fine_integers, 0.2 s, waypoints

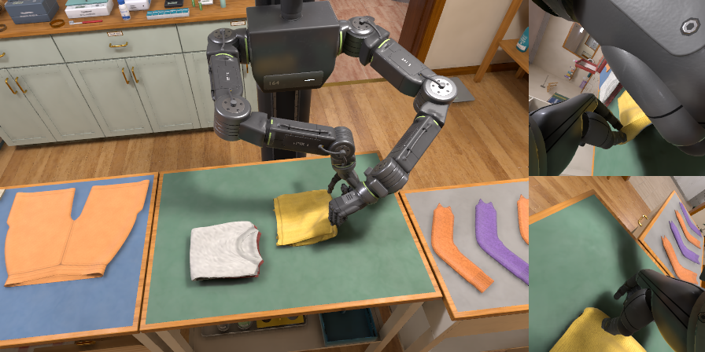R 463 92 849, 9 -42 -90, 8 91 -42, 22, tips 12 16 105, 13 63 106, 5 37 62, -8 34 55, -18 33 50. L 579 57 863, 23 -18 -96, -3 98 -20, 0, tips 11 -32 105, 14 -44 106, 5 -38 53, -9 -36 47, -18 -35 43. Base. Camera 1081 -155 1695, -64 3 -77, 9 100 -4
46333,9196,84865,842,29676,-6579,2162,1218,1556,10478,1276,6305,10572,531,3651,6199,-787,3353,5486,-1797,3255,5010,57866,5664,86347,-762,29012,-2810,0,1120,-3156,10507,1415,-4413,10566,523,-3755,5321,-886,-3621,4691,-1837,-3538,4281,0,0,0

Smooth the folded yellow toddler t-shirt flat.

46831,9151,83865,966,29380,-7331,2227,1231,1516,10506,1274,6363,10570,526,3652,6262,-787,3353,5490,-1770,3262,4964,57848,5465,86747,-552,29860,-4255,0,1522,-5595,9448,1792,-2233,9491,523,-3756,5311,-901,-3637,4655,-1783,-3458,4274,0,-30,0
